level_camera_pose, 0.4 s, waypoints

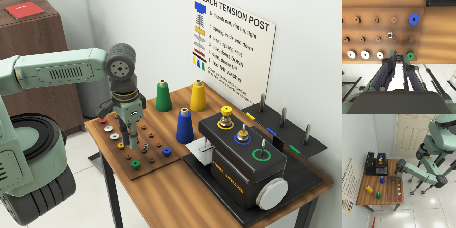R -131 642 752, 0 100 0, 50 0 -87, 15. Base. Camera 715, -2 59 80, 100 3 0
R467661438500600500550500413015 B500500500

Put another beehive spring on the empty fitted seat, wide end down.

R498637429500600500550500413012
